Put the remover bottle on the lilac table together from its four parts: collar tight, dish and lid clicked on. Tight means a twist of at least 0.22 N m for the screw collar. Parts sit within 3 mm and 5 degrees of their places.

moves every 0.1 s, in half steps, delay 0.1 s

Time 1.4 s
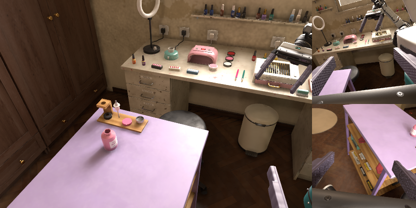C538 R604627431435553446438503579128e688652449 L572606317522517596597509476128e577662227

hold
R500494500 L500494500
R500480500e498480501 L500480500e500480500
R500464500e500464500 L500464500e500464500
R500456500e500456500 L502456499e500456500
R500458500e502458499 L500460500e500458500
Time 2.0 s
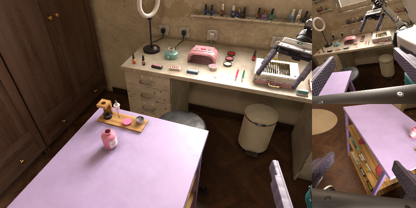C538 R604621431435553446438503579128e688648449 L572600316522517596597509476128e577658227

R500468500e503466497 L500468500e502466499
R500486500e503484497 L500484500e501484502
Le502496499
hold
L500500500
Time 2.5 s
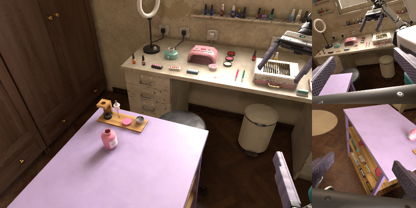C538 R604616431435553446438503579128e688641448 L572595316522517596597509476128e577651227

hold
hold
B506500496
B518500488
B532499479
B544499471
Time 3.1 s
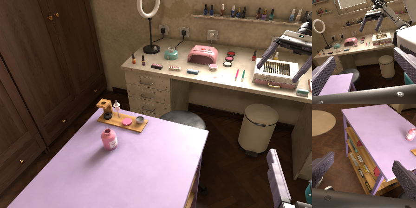C538 R602616432433553448440503580128e687641448 L567595318524517596596510474128e572651228

R499500501 B553498464
R500500500 L499500501 B558498461
B561498459
B560498460
B555498463
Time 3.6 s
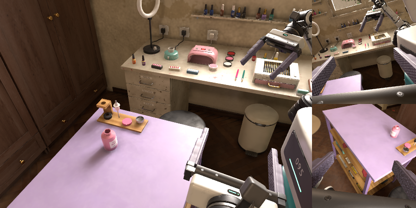C538 R587616441426553458452503588128e674641445 L536595334537517591591509461128e530651242

B547498468
B536499475
B524500483
R501498498 B511500492
hold
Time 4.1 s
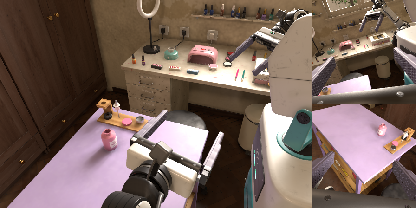C538 R577616448423553465461504592128e663641443 L516595347546517587587509452128e498651258

R503500499
hold
hold
hold
hold
R479508503501504498460 L490514510500496500500
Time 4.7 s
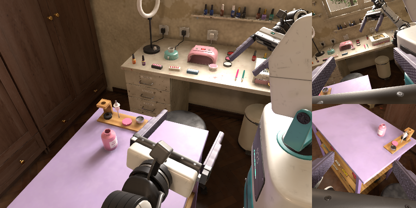C538 R578616448423553465461503592128e663641443 L517595347546517587587509452128e498651258

R452516506501508496460 L477530523498490499500
R424524512500512493460 L461548536497484498500
R404530517501516491500 L451560547497480498500
R391536518501518491460 L444570554497478498500
R387536517501518491474e463468545 L440574556495476497500
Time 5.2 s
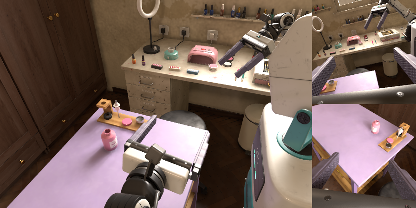C538 R562621450423558472469505595096e661637447 L509605354536519591592507462128e500656257

R387536517501520491500 L440576556494474498500
R386536519501520491500 L440576556494474498500
R386536519503520492500 L439576555497474498500
R386536519503520492500 L437576557497474498500
R387536517501520491500 L437576557494474498500
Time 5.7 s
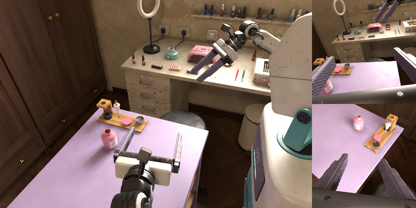C538 R531631455425565486486506599070e646626461 L492625370515522596599504484128e504665258

R387536520501520491500 L439576555494472498500
R387536520501520491500 L437576554495472497500e510530528
R386536519503520492500 L437576554495474497500
R386536519503520492500 L439576555497474498500
R386536519501520491500e370514506 L440576553497474498500
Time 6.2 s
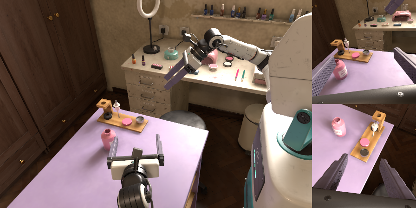C538 R500641460431572499504505600070e612628474 L475646385492527596600502508128e506672265

R388536519501520491500e376506494 L440576553495474497500
R388534519504520491500 L438578552495474497500
R387534520504520491500 L438576552495474497500
R388534519503520492500 L438574552494472498500
R394534518503520492500 L443572548496474499500
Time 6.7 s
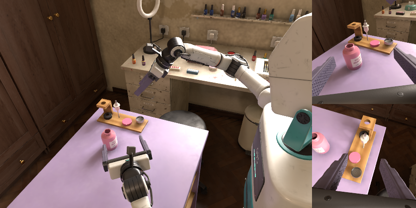C538 R470651465439578511522503598070e577630471 L459668400470531590595500531128e509679278

R402530516503518492500 L450564541497478498500
R424522512502514494500 L461546532497484498500
R450514510501510498500 L474530521498488499500
R476506508 L486514510
R493500503502502501500
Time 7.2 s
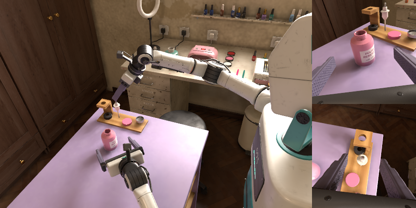C538 R447659468447582520535500594070e554628458 L447682410456534583588500547128e513682292

hold
hold
R496516502500500500467 L490508518500500500467
R491532503 L481516535
R486544503 L474524553
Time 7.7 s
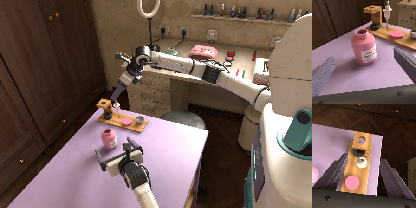C538 R446660469446582521536500593070e553629458 L446684412455534582588500548128e513682294

R486548503 L471526557
R489542502 L472522551
R491530503 L476516539
R493520503 L483512529
R496518502 L488510521
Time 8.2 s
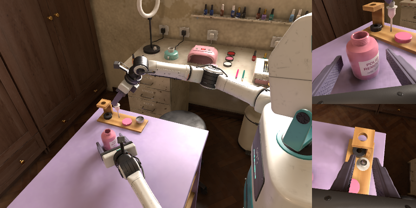C538 R442671469447582521536500593037e552633456 L438690425455534583588500548095e511674308

R497510501 L495504511
hold
hold
R500500500500500500473 L498500499500498500463
hold
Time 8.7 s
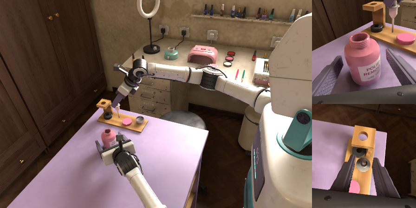C538 R442673470446582521536500593037e551634456 L437691428455534583588500548095e510672311

hold
hold
hold
hold
hold
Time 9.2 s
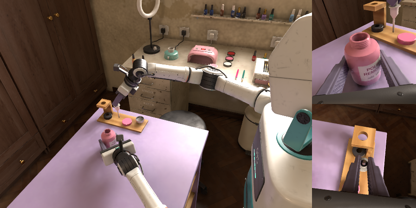C538 R442673470446582521536500593014e551634456 L437691428454534582587500549063e511672311

hold
R509478497500500500496 L509482501500504500500
R521458490500500500505 L523466501500508500500
R542448473500498500500 L551464503500522500500
R563450453500494500500 L582482504500536500500
R570454439498492499500 L597494503502544501500
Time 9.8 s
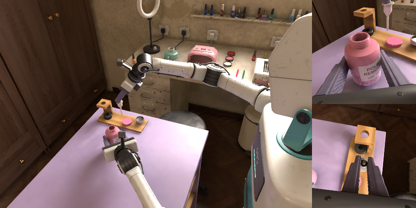C538 R448665465446582521535499594014e555632459 L445686429464535587592500538063e509672308

R572458430498490499500 L603498502503546499500
R569460426499488497500 L598500501501544498500
R569462426499488497500 L588502502500540500500
R568462428498490499500 L558512500500526500500
R565464433498490499500 L529524500
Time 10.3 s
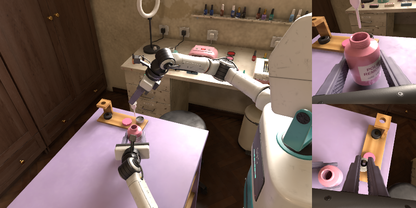C538 R468653446444581515526499597014e566630466 L470686429499534594600500500063e508673301

R551472445498492499500 L510526500
R535480463498494499500 L503518499502502501500
R518490481 L500508500
L500504500500500500500
hold
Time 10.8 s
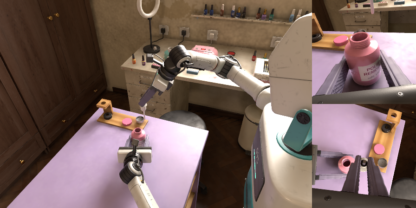C538 R478648436444582512520500598014e569628468 L472691429502534594600500498063e509676302

hold
hold
L500502500
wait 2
R488502482e487494494
R478506465
R470508455
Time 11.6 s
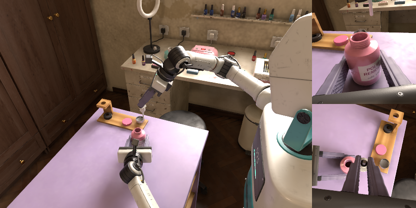C538 R476648433444582511520500598015e568627467 L472691429502534594600500498063e509675301

R468514454
R478534465
R488558482
R494566494
R498564499
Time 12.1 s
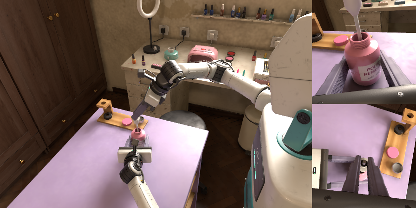C538 R470658425444582512520500598015e560630463 L472691429502534594600500498063e509675302

R501552498
R500538500
R500532500
R500528500
R502522501
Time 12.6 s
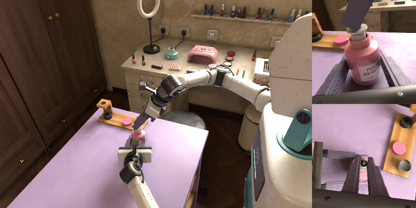C538 R470670424444582512520500598015e562636464 L472691429502534594600500498063e509675302

R502514501
R500506500
hold
hold
R498502499501500498540
R498502499500500500540
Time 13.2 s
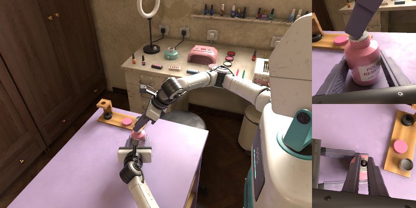C538 R470672425444582512520500598015e563637464 L472691429502534594600500498063e509675302

R500502500500500500540
R502502501498500499540
R500502500498500499540
R499500502500500500531
hold
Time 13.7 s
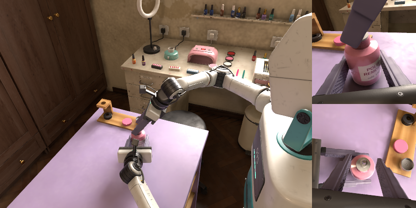C538 R470672424444582511520500598055e563637464 L472691429502534594600500498063e509675302

hold
hold
hold
R492496504
R482490512501502503500
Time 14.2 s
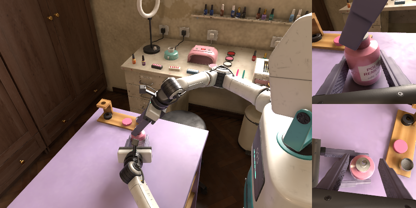C538 R470672425444582512520500598065e563637464 L472691429502534594600500498063e509675302

R467496528501504506500
R444512547503508507500
R432528558502510508500
R428534560503510509500
R426532563503510509500e483512486
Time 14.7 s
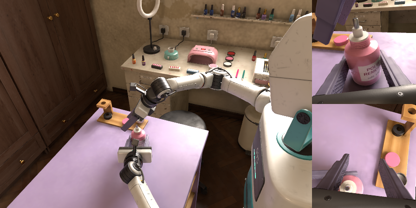C538 R457675435440579516526500596065e560639462 L472691429502534594600500498063e509675302

R424532562502510511500e478510483
R427532562504510512500
R431532559505510511500
R439524551503508509500
R455518537503506507500
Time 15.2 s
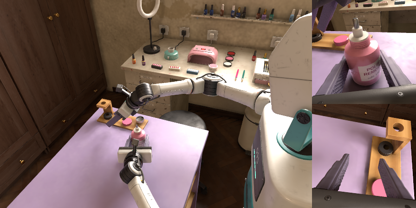C538 R437684452436573524535500594065e553642456 L472691429502534594600500498063e509675301

R473510523
R490504508502502504500
hold
R500500500500500500500
hold
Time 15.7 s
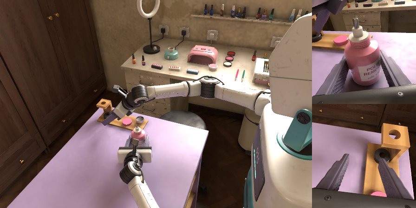C538 R432686456434571527537500593065e550644453 L472691429502534594600500498063e509675302

hold
R487506513
R473510523
R463510526
R463510526
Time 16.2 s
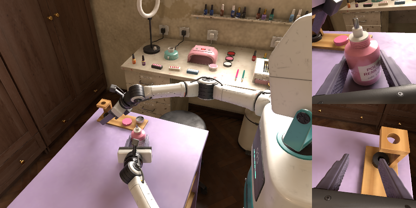C538 R428687459435571526537500593065e548643451 L472691429502534594600500498063e509676301

R472512520
R486514510
R495514504
R498514503
R499508502
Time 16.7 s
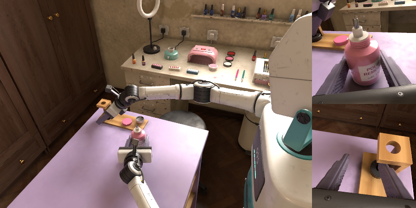C538 R423691463435571526537500593065e543643445 L472691429502534594600500498063e509675302

hold
hold
hold
R508500496
R517500492
R528502490
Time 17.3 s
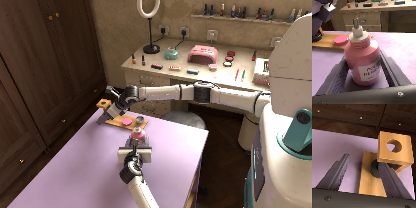C538 R424691462435571526537500593065e543644446 L472691429502534594600500498063e509675302

R535502485
R537502484
R536504483
R528504487
R520500492
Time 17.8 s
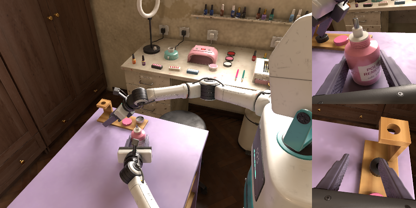C538 R433691459434570527537500593065e551646453 L472691429502534594600500498063e509675302

R511488498
R507476504498500496500
R514470522495498487500
R527474535490498479500
R526478532492498480500
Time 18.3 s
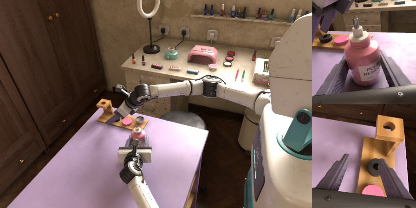C538 R437687460438574525537500593065e553643456 L472691429502534594600500498063e509675302

R519486522494498484500
R509494511
hold
hold
hold
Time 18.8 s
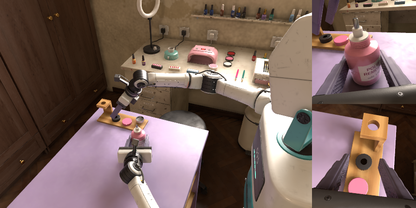C538 R441683465446582520536500593065e552639456 L472691429502534594600500498063e509675302

R495518504
R490532508
R488538507
R488532504
R491526503
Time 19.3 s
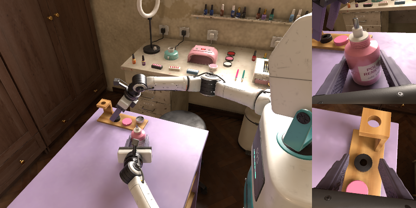C538 R440690466446582521536500593065e551641454 L472691429502534594600500498063e509676301

R493520503
R497512501
hold
hold
R499500502500500500473
hold
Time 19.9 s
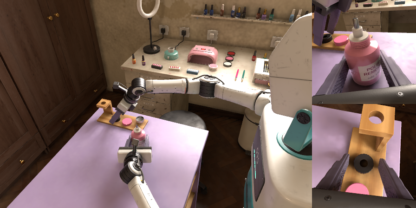C538 R438694466446582521536500593065e550643453 L472691429502534594600500498063e509676302

hold
hold
hold
hold
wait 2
R509478497
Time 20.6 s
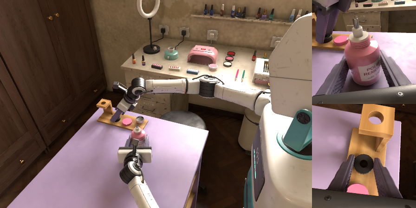C538 R438694467446582521536500593042e550643453 L472691429502534594600500498063e509675302

R519458489
R536444469500498500500
R550442447498494499500
R552442431498492499500
R547444420499490497500
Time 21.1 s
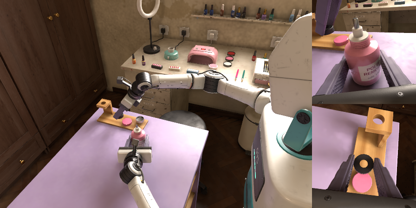C538 R446682460445581520534500594042e556640459 L472691429502534594600500498063e509676302

R541446414499490497500
R541446414498490499500e507476507
R542446417500488500500
R539450420499488497500
R531460436499492497500
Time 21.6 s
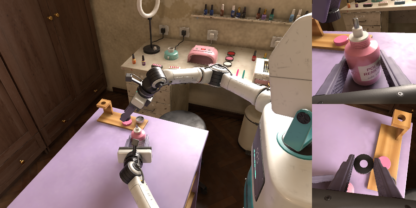C538 R458667438444581515525500597042e559634462 L472691429502534594600500498063e509675302

R521472454498494499500
R511488476
hold
hold
hold
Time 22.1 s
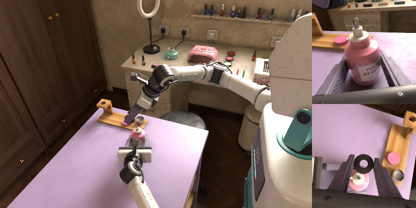C538 R463660427444582512520500598042e558631461 L472691429502534594600500498063e509675302

R517504492
R535510485
R533518486
R523526491
R511530495
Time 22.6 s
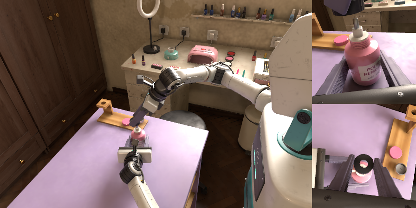C538 R469663425443582512520500598042e561633463 L472691429502534594600500498063e509675302

R503530499
R500526500
R500518500
R500516500
R500518500
